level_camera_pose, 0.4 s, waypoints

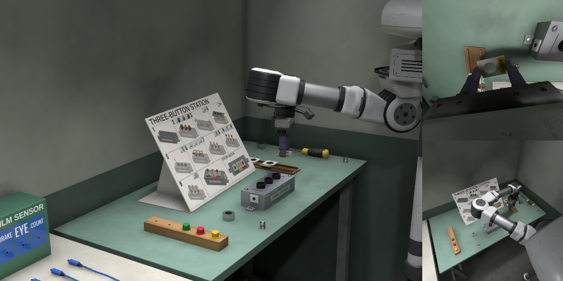R 236 585 1889, 0 100 0, -29 0 -96, 55. Camera 675, 0 28 96, 100 1 0
R559646722500600500471500404055

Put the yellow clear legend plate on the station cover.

R550645694500600500541500409051
